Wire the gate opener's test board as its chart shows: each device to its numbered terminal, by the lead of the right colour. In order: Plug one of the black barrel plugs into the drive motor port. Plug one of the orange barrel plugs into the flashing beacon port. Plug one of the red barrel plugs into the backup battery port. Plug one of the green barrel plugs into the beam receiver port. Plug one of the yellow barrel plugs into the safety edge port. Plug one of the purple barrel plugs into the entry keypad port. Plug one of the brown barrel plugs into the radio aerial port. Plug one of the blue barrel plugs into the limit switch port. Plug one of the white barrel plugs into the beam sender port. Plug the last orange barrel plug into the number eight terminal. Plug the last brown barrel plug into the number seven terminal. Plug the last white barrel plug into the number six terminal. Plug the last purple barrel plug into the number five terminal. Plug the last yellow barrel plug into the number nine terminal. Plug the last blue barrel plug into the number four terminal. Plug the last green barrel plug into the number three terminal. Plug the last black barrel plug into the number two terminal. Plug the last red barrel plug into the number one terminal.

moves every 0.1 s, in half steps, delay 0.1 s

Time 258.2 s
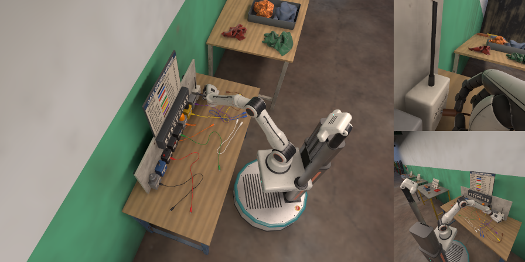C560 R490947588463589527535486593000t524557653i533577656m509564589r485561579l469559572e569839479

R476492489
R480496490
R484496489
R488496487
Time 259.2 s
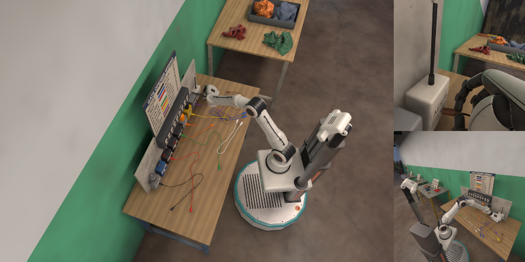C560 R491946587463589527534486593000t525557653i533578657m509564589r485561579l469559572e570838479

R492498490
R496498487
R498498487
R498498489
R498498491500496498500
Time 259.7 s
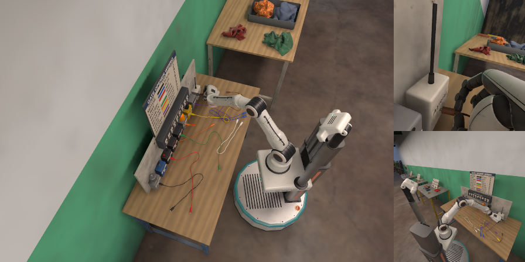C560 R491946586463589527534486593000t526557653i534578657m509564589r485561579l469559572e570837478

hold
hold
R497498495t501514493
Rt500508495i495489492m500499504r500499502l501499502
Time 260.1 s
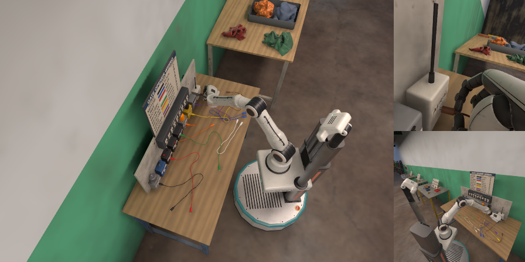C560 R491946586464589527533486593000t526557653i534578658m509564589r485561579l469559572e570837478

Rt499498500i493500497m500499508r500499506l501498504
R499498496t499490502i494508499m500499515r501495510l501497510
Rt500489502i497511500m500499513r500497511l501498506
Rt500490501i497510501m500500508r500499507l500499503
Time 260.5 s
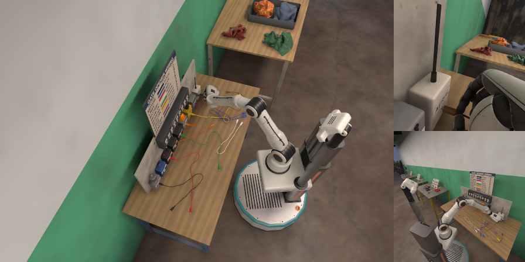C560 R490946585464589526532486594000t524553654i527580655m509562598r486559585l469557577e570837478

Rt500497500i498504501r500500503l500500502
Ri499500500r500500502
R500496498i500499500l501500502
R494494501i500499500l501500502
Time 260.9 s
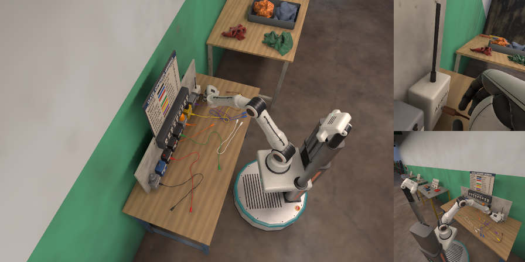C560 R491946585464589526532486594009t524545655i525589657m509562606r486557593l469556582e570837478

R487492502
R483492503l500499502
R485490503
R492492500l500500501
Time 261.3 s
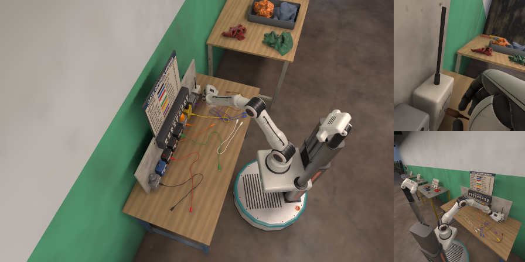C560 R488946586464589526532486594008t524545655i525588657m509562606r486557594l470556584e569838478

hold
hold
Rt500503500i500497500
Rt500505500i501495500
Ri501495500
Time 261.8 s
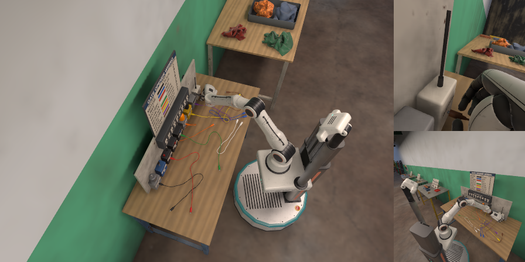C560 R487945586464589526532486594008t524546655i525588657m509562605r486557594l469556585e568839479

Rt500504500i501494500
Ri500495500
Rt500503500i500494500
Rt500501498i500497498m500500499r500501499l501500499
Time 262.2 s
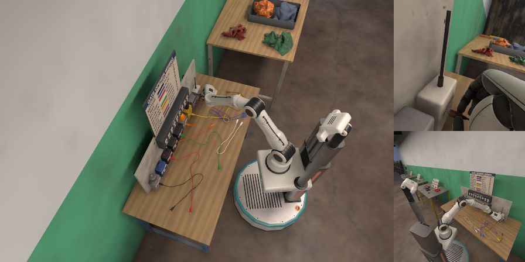C560 R487945586464589526532485594000t524551655i526582658m509562605r486557594l469556585e568839479

Rt501505496i501495496m500500496r500500496l501500496
Rt502508495i502492494m500499495r500500496
Rt501508496i501493496m500500495r500500496l501501496
Rt501508497i502492497m500500495r500500496l501501496
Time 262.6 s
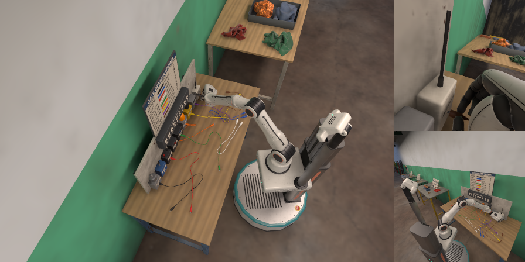C560 R487945586464589526532486594000t525551654i526580656m509562602r486557591l470556582e568839479

Ri501492497m500500496r500500496
Rm500500496r500501496l500501497
Rt501510496i502490495m500500496r500501496l500501497
R498496498t502515493i503486492m500500496r500501496l500501497
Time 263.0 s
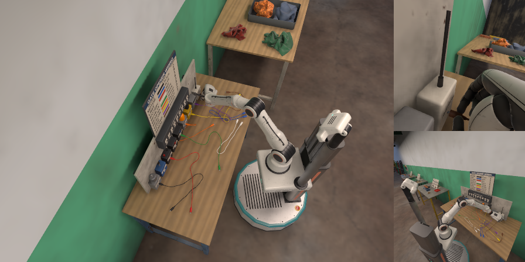C560 R487945586464589526532486594000t525551654i526580656m509562596r486557586l470557578e568839479

R496496497m500500496r499501496l500501497
R492496498t502516493i503484492m500501496l500501497
R487496502r499502498l500501498
R483496503m500502498
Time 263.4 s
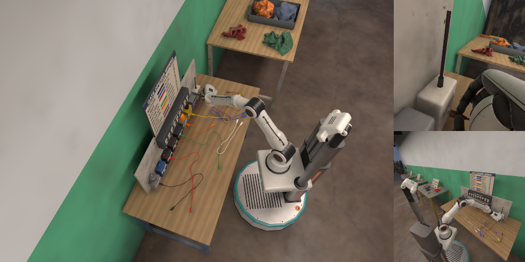C560 R487945587464589526532486594000t524552654i528580657m509562591r486558581l469559574e568839479

R480496500i498484490r500502499
R482496498
R486496499
R489498502t507515493r500502499
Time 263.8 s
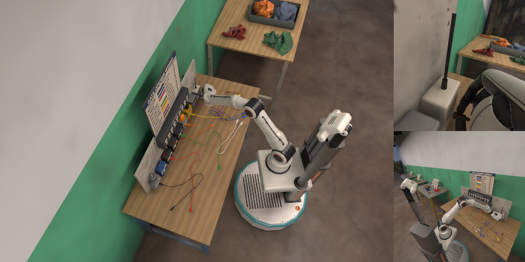C560 R485944587464589526532486594000t521553654i526580657m509564589r486560580l469559573e567840479

R489500502
hold
R492496498
R496496497
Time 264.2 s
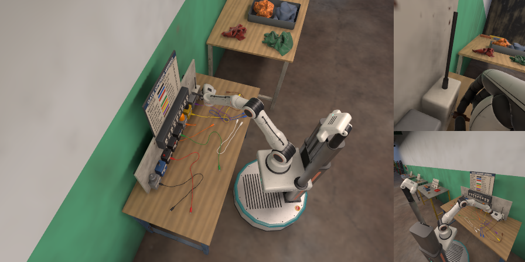C560 R484945587464589526532486594000t521553654i526580657m509564589r486561579l469559572e567840479

R501496496
R503496496
R505498497
R505498497
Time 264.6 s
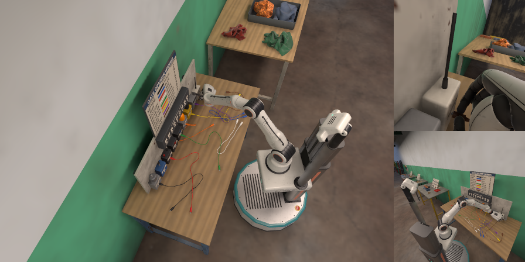C560 R485945587463589526532485594000t523552654i526580657m509564589r486561579l469559572e567840479

Rt505512494i503488493m500500499l500500499
Rt504507497i501492496r499500499l500501499
Ri501493496
hold
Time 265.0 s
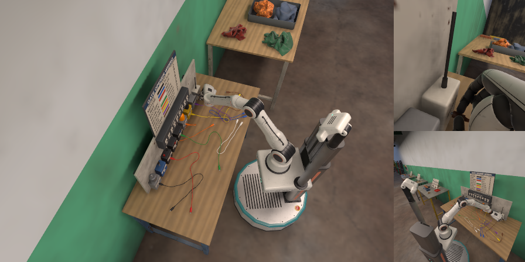C560 R485945587464589526532485594000t524552655i526580657m509564588r486561579l469559572e567840479

hold
R500496500
R496496501
R493496503t503508496i501492496m500500501l501499501
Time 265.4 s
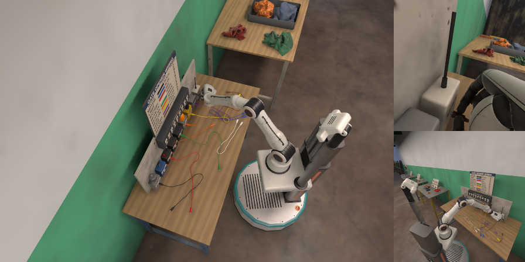C560 R485945587464589526532485594000t524552655i526580657m509564588r485561579l468560571e567840479

R491496502t503510495i502491495
R491496502t503512494i502489494
R489496502t504514494i503488494
Rt505515493i503486493
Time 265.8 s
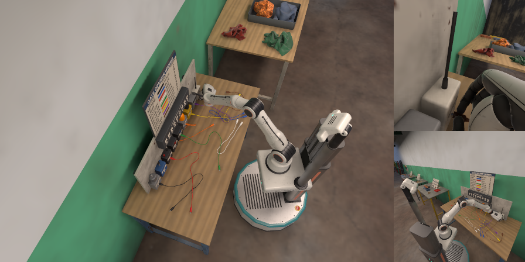C560 R485945587464589526532486594000t524552654i526580657m509564589r485561579l468559572e567840479

Rt505517492i503485491
hold
hold
R494494499
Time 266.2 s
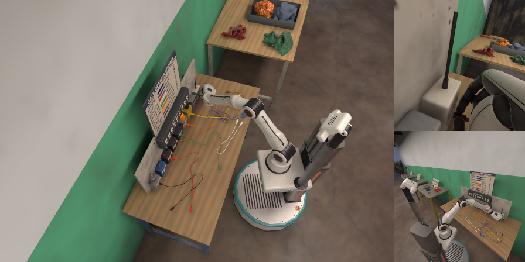C560 R484945588464589526532486594000t523552654i527579657m509564589r485561579l468559572e567841479

R496494497
hold
hold
R498496500t503508496i501492496
